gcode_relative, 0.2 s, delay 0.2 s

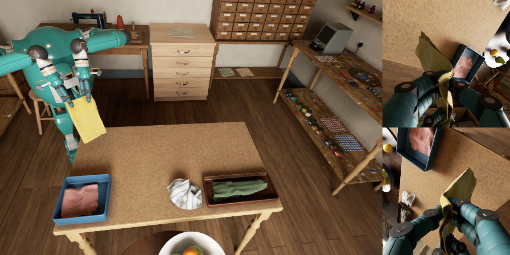R 570 -53 326, 46 18 -87, -88 -1 -47, 0, tips 0 -7 146, 12 6 148, -12 5 147. L 571 25 326, 46 -19 -87, 88 2 47, 0, tips 0 7 146, 12 -4 147, -12 -5 148. Base. Camera 1538 -123 1000, -56 46 -69, 58 81 7

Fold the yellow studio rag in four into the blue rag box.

T2 G91 G1 X0.0 Y0.0 Z0.0 A0.0 B0.0 C0.0 S0.2
M100 (base) 13.9 -35.0 2.6
